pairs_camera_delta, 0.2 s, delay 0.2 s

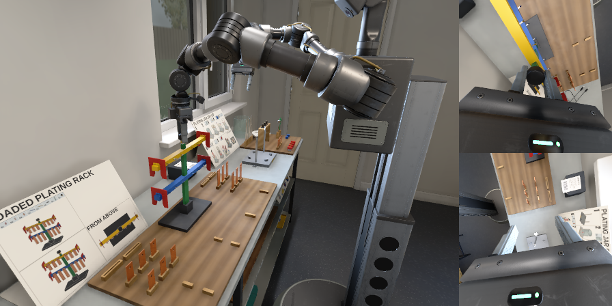R 54 -334 1378, -16 99 0, -93 -15 34, 76. L -174 -57 1005, -1 93 36, 46 33 -83, 32. Base. Camera 654, 1 -93 -36

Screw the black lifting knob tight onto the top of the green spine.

R: position x=+0 y=+0 z=+0 | L: position x=+0 y=+1 z=+1 rotation rx=-0.6 ry=+48.7 rz=+18.6 grip=-32 | base forward=+0 left=+0 turn_left=+0.0
